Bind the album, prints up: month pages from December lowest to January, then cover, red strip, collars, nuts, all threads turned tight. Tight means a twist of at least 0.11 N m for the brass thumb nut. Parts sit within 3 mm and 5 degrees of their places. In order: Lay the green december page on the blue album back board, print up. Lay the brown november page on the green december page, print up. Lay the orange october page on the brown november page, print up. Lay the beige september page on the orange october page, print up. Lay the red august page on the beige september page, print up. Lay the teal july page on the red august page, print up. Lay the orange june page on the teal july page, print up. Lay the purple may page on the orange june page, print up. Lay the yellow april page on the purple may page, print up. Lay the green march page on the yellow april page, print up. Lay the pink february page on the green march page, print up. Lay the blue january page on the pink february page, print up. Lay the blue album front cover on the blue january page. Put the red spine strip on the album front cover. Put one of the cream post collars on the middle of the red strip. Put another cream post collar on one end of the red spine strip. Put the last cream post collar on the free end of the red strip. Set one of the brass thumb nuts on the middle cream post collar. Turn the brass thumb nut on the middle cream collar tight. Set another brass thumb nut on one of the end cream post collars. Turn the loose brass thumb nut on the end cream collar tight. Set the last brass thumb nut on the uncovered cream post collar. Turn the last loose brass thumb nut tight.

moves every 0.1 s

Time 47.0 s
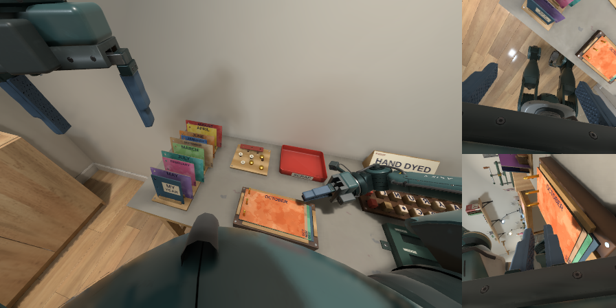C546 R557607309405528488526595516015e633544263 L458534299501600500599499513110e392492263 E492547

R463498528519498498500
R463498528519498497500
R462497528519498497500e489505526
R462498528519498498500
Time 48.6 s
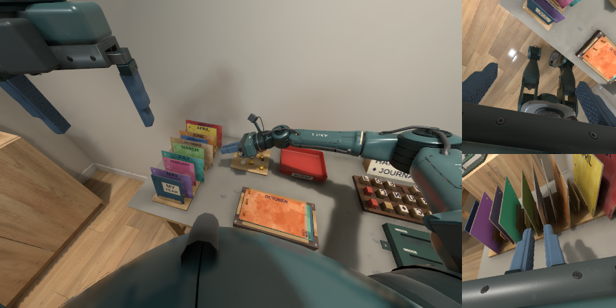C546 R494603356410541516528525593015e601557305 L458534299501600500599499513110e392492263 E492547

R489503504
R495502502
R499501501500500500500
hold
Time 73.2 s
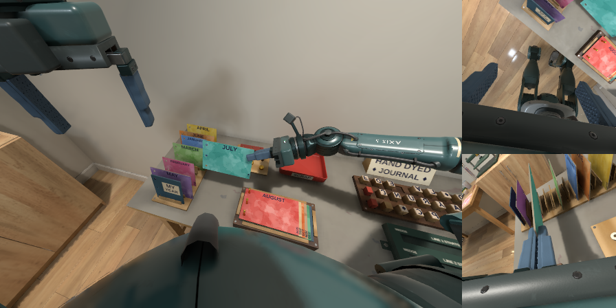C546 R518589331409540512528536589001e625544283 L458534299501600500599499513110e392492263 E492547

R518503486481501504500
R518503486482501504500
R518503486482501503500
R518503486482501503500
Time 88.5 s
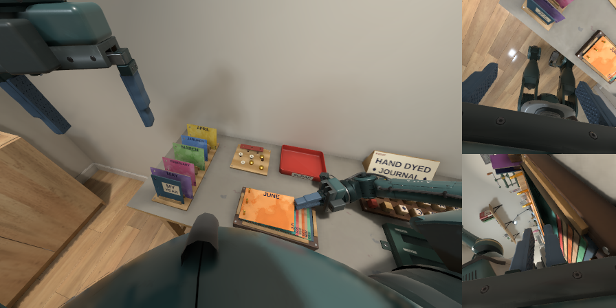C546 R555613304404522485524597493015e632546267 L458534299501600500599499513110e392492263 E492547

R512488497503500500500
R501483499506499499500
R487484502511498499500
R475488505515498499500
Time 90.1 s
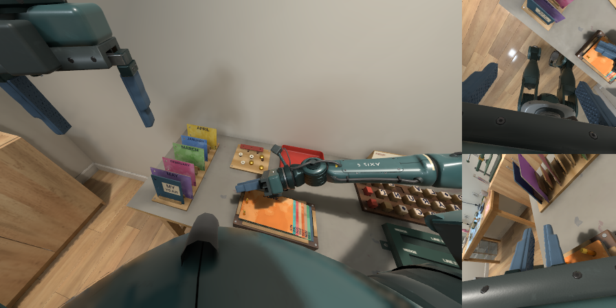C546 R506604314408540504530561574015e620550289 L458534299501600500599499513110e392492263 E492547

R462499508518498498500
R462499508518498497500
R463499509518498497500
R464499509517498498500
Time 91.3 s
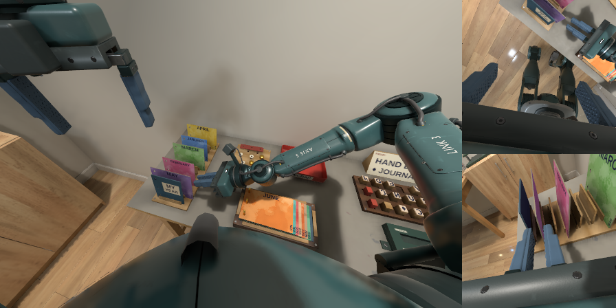C546 R476604321411541518528521594015e589543315 L458534299501600500599499513110e392492263 E492547

R496502500
R490505501499500500500
R484508502
R481509503
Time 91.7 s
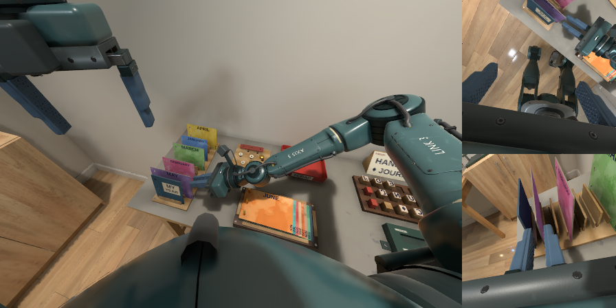C546 R471607322411541517528522594015e585544316 L458534299501600500599499513110e392492263 E492547

R483508503
R487506502
R493503501
hold
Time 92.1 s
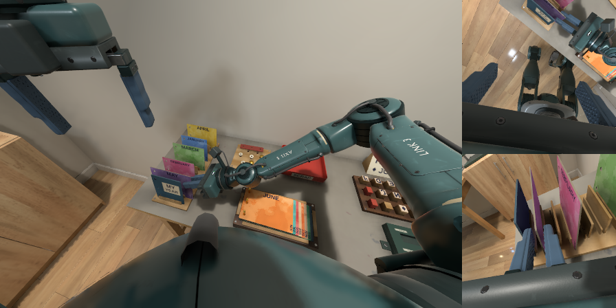C546 R466609323411541517528522594015e579547318 L458534299501600500599499513110e392492263 E492547

hold
R501500500499500500485
hold
hold
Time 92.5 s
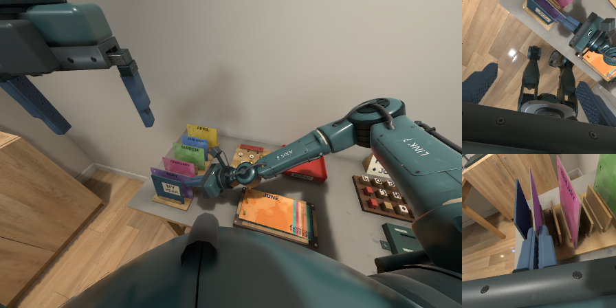C546 R466609323411541517528522593002e579547318 L458534299501600500599499513110e392492263 E492547

hold
hold
hold
R501496500
R503491501
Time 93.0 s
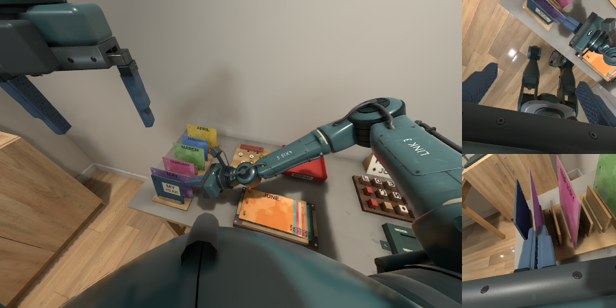C546 R466608323411541517528522593001e579546318 L458534299501600500599499513110e392492263 E492547

R511485500
R521480499
R533478496
R542478493
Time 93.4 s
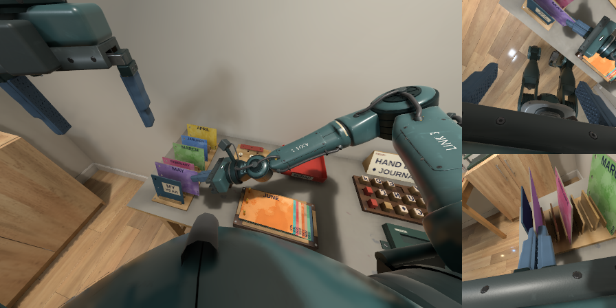C546 R475601322411541517528522593001e588539315 L458534299501600500599499513110e392492263 E492547

R548479491
R548481491499500501500
R544485492496500501500
R538490492492500501500
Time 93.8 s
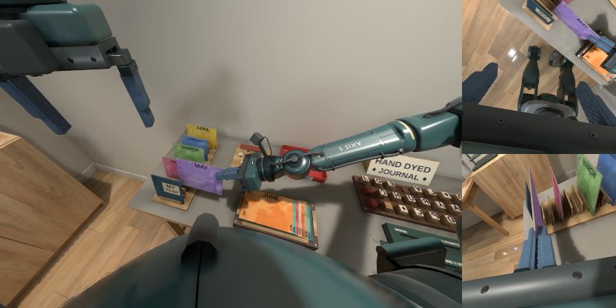C546 R495592318410541516528525593001e610535301 L458534299501600500599499513110e392492263 E492547

R532495493487501502500
R527500494483501503500
R524502495482501504500
R523502495481502504500
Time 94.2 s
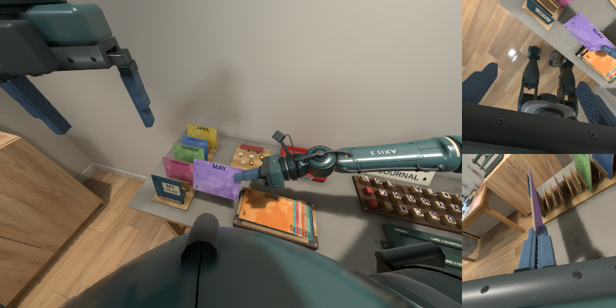C546 R508591315409540508528546584001e622541287 L458534299501600500599499513110e392492263 E492547

R523502495481502503500
R523502495482501503500
R523502495482501504500
R523502495481502504500
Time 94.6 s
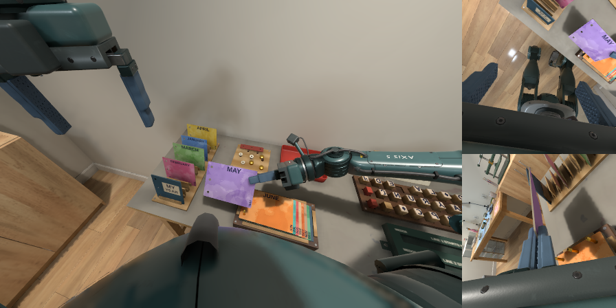C546 R518592313407536500526569567001e628543277 L458534299501600500599499513110e392492263 E492547

R523502495481502503500
R523503495482501503500
R524506495481501503500
R523508495481501503500
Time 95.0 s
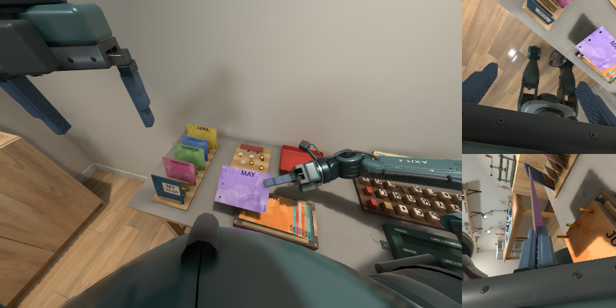C546 R528594310405530493524587544001e631543271 L458534299501600500599499513110e392492263 E492547

R523510495482501503500
R523511495482501504500
R523511495481502504500
R523511495481502503500
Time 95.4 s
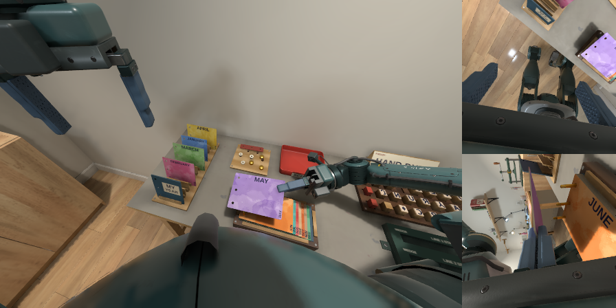C546 R538598308403521488519597518001e631544268 L458534299501600500599499513110e392492263 E492547

R521512496483501502500
R517511497486501502500
R511510498491500502500
R506510498496500501500
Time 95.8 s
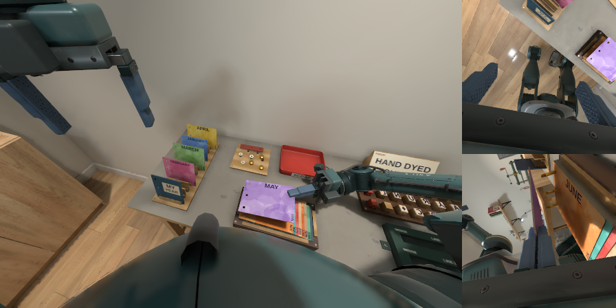C546 R546603307402515485515599497001e631545269 L458534299501600500599499513110e392492263 E492547

R502508499
R501505500
R500502500500500500500
R500501500
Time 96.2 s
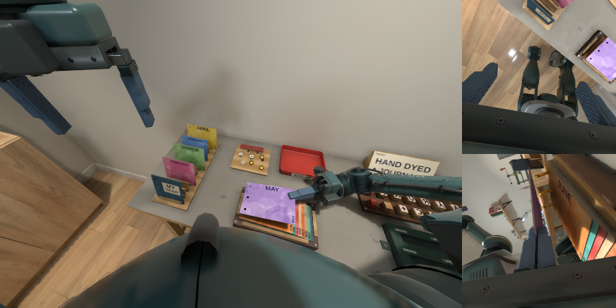C546 R547605306402514485515599496001e631546270 L458534299501600500599499513110e392492263 E492547

hold
hold
hold
R499500500e499497504
R499501499e499497504
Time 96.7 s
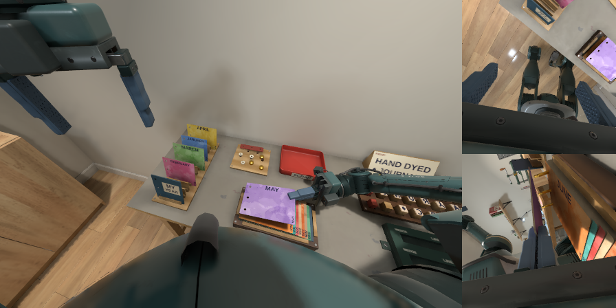C546 R546605306402514485515599496001e630545270 L458534299501600500599499513110e392492263 E492547

R499502499e499501502
R499504499
R500505500
R500506500
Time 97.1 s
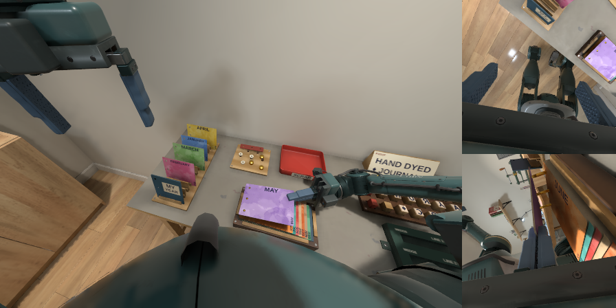C546 R546607306402514485515599496001e630546271 L458534299501600500599499513110e392492263 E492547

R500506500499500498500
R499505501498500495500
R499503501498500494500
R499502500498500495500
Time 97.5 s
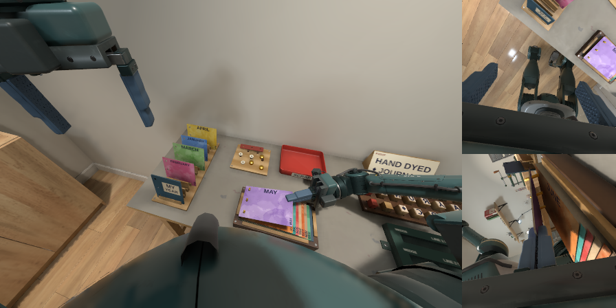C546 R546609306403519485521598494001e630545272 L458534299501600500599499513110e392492263 E492547

hold
hold
hold
R500500501500500500514
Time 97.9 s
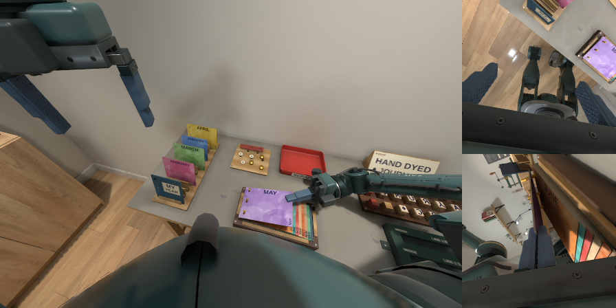C546 R546609306404521485523597493001e630545271 L458534299501600500599499513110e392492263 E492547

hold
hold
hold
R502501499
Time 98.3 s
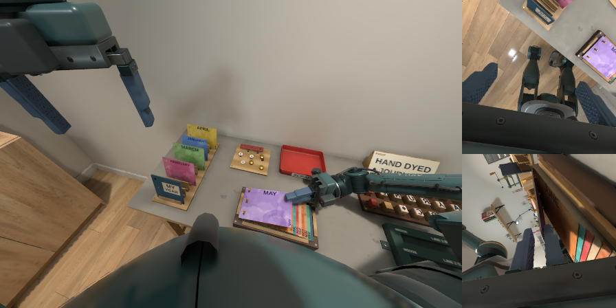C546 R546609306404521485523597493015e630545272 L458534299501600500599499513110e392492263 E492547

R505503498500500499500
R510505496
R517506495
R521503494501500500500
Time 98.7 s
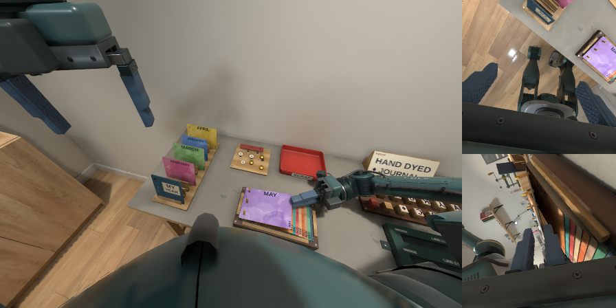C546 R551611305404522485524597493015e631545270 L458534299501600500599499513110e392492263 E492547

R521496495
R514490501503500500500
R502487510507499500500
R488489520512498499500
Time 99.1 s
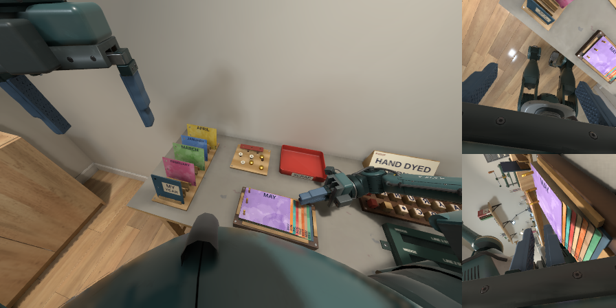C546 R555607307404524486524597501015e632543265 L458534299501600500599499513110e392492263 E492547

R478494529516498498500
R472498535518498498500
R469499539519498498500e486502533
R468499541519498497500e484502533
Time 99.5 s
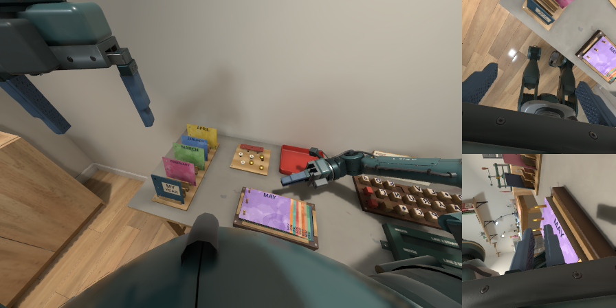C546 R543606322405530490527592527015e628544276 L458534299501600500599499513110e392492263 E492547

R467498542519498497500e482504532
R468499541519498498500e480505531
R468499541519498498500
R468498541519498497500
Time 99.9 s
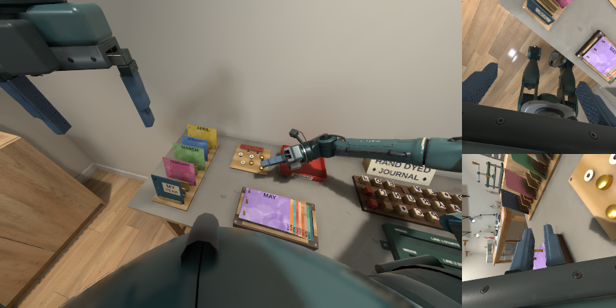C546 R529605341407536496529580553015e620547290 L458534299501600500599499513110e392492263 E492547

R467498541519498497500
R467498541520498498500
R468499540520498498500
R469498540519498498500
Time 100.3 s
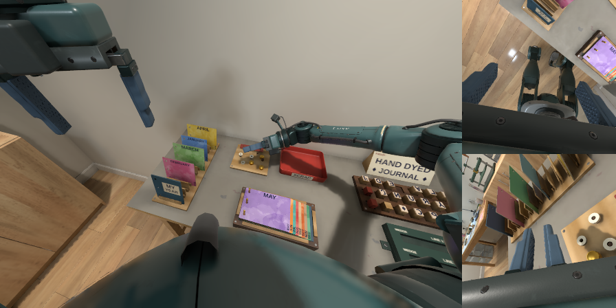C546 R515604359408540504529559575015e608550302 L458534299501600500599499513110e392492263 E492547

R469498540519498498500e468505522
R469498540519498497500e465504522
R469498540519499497500e464506519
R470499536517499498500
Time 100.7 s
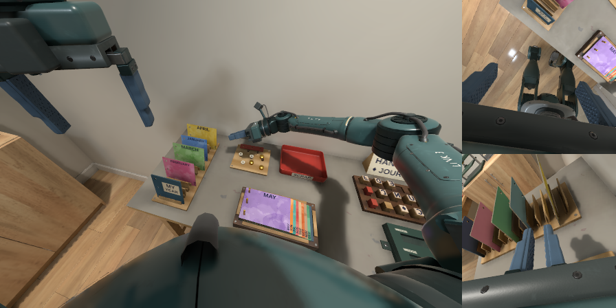C546 R502603376410541513528535589015e593552311 L458534299501600500599499513110e392492263 E492547

R473501529514499498500
R478502521509499499500
R486503511505500500500
R493503504
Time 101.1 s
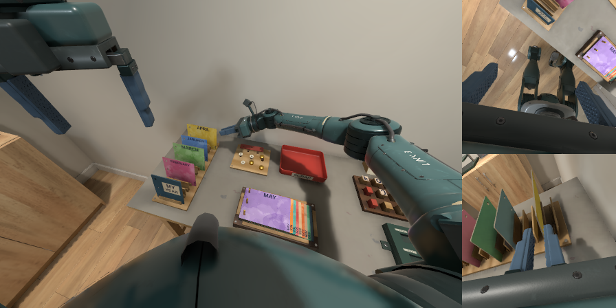C546 R494604384410541516528524593015e581556315 L458534299501600500599499513110e392492263 E492547

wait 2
R500500500
hold
R497501500
R493503501501500499500
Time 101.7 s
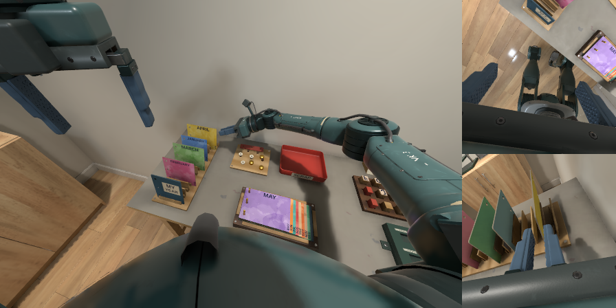C546 R493605384410541517528524593015e580556316 L458534299501600500599499513110e392492263 E492547

R487506502
R482508502501500500500
R482509502501500500500
R485507503
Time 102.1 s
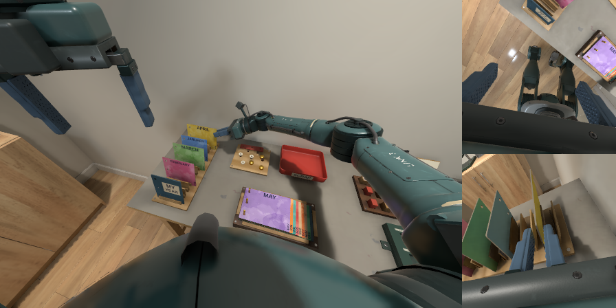C546 R486608385410541517528522593015e573559316 L458534299501600500599499513110e392492263 E492547

R491504502
hold
hold
R500500500500500500485
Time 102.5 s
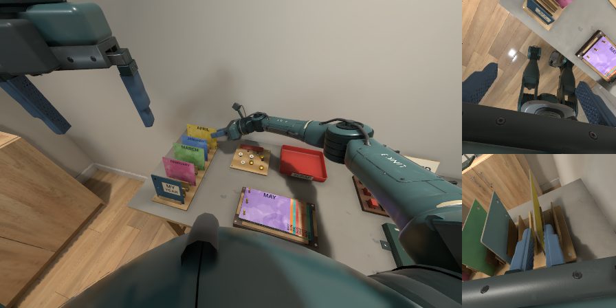C546 R484609386410541517528522593015e570560317 L458534299501600500599499513110e392492263 E492547

hold
hold
hold
hold
hold
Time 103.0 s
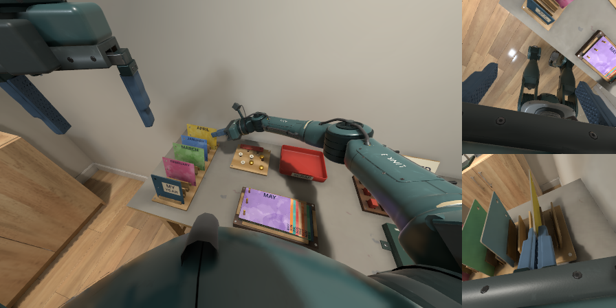C546 R484609386411541517528522593001e570560317 L458534299501600500599499513110e392492263 E492547

R501496501
R503491501
R512487500
R522485498
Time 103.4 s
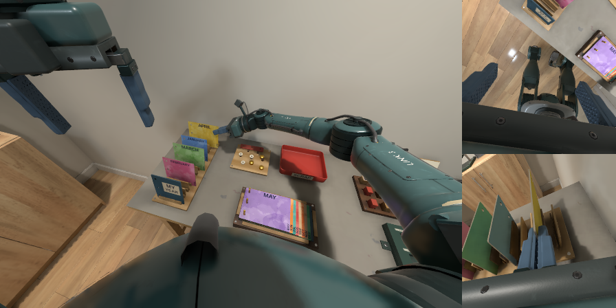C546 R487605385411541517528522593001e573558317 L458534299501600500599499513110e392492263 E492547

R535485494
R545487490e544486489
R550490488e545487485
R549492487499499500500e540490484
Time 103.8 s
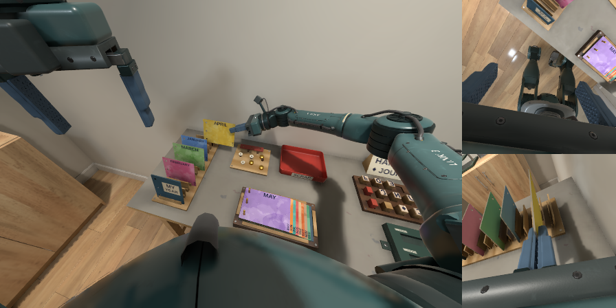C546 R506599381411541518528522593001e590552312 L458534299501600500599499513110e392492263 E492547

R543494482495500501500e536492483
R536495478492501502500
R526497472487501502500
R518499468483501503500
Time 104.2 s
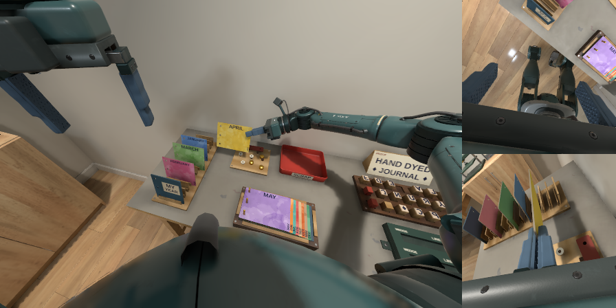C546 R520597370410541513529536589001e605548304 L458533299501600500599499513110e392492263 E492547

R514500466482501503500
R514500465481501503500
R513499465481501504500
R513499465481501504500
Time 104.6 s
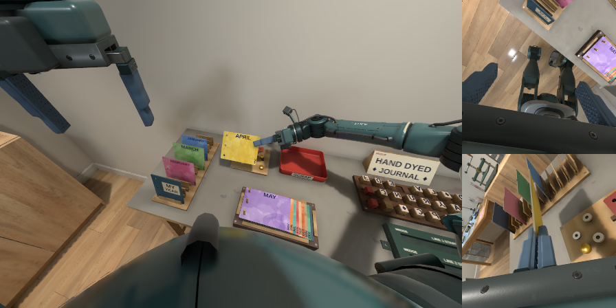C546 R526597355408538503528561574001e614546297 L458533299501600500599499513110e392492263 E492547

R513499465481501503500e517493482
R513498466481501503500e515494483
R513499466482501503500e514496483
R514501466482501504500e514496482
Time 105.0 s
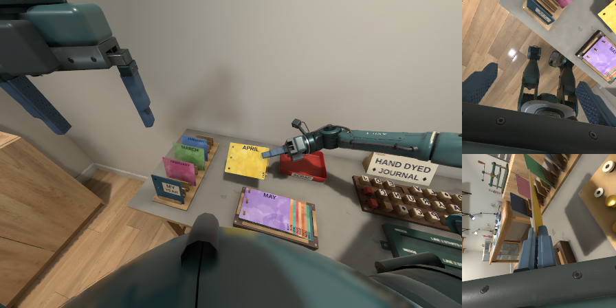C546 R532597339406533495525581554001e621544289 L458534299501600500599499513110e392492263 E492547

R514502465481502504500e514499480
R513503466481501503500
R513504466481501503500
R514505466481501503500
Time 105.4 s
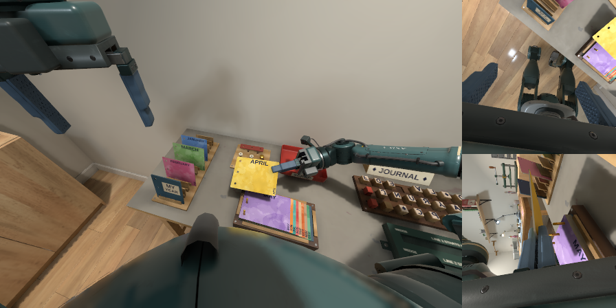C546 R537598325404526489522594528001e626544280 L458534299501600500599499513110e392492263 E492547

R514506466481501503500
R514506466482501504500
R512506469484501503500
R510507474486501502500
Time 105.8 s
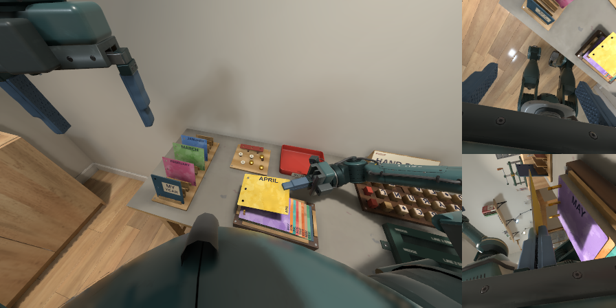C546 R543601311403517486517598503001e630544272 L458534299501600500599499513110e392492263 E492547

R506508483490501502500
R504509491495500501500
R502508497
R500505500
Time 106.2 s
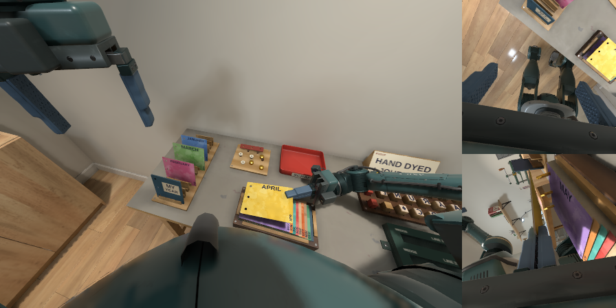C546 R544604307402515485516599496001e630545271 L458534299501600500599499513110e392492263 E492547

R499502500500500500500
hold
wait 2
R500502500
R499503500
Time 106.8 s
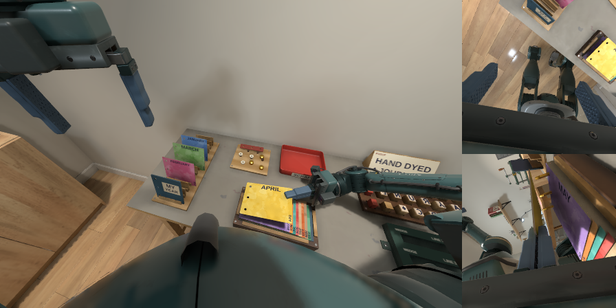C546 R544605307402515485516599496001e630546271 L458534299501600500599499513110e392492263 E492547

R499505500
R499507500
R499508500499500499500
R499508501499500497500
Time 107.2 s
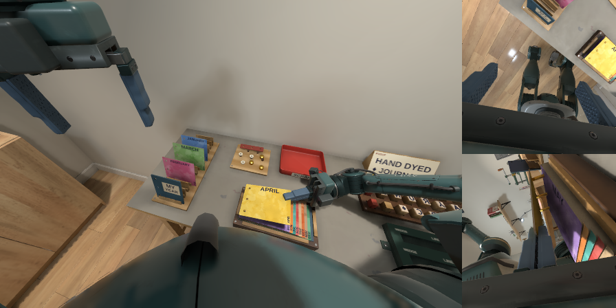C546 R544608307402515485516599495001e629547273 L458534299501600500599499513110e392492263 E492547

R499506500499501495500
R499503500498501495500
hold
hold
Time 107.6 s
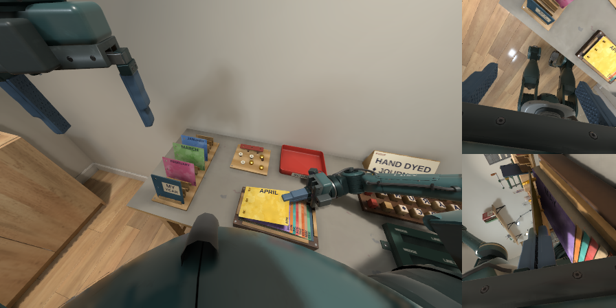C546 R543609307403521485522597493001e630546273 L458534299501600500599499513110e392492263 E492547

hold
R500500500500500500514
hold
hold
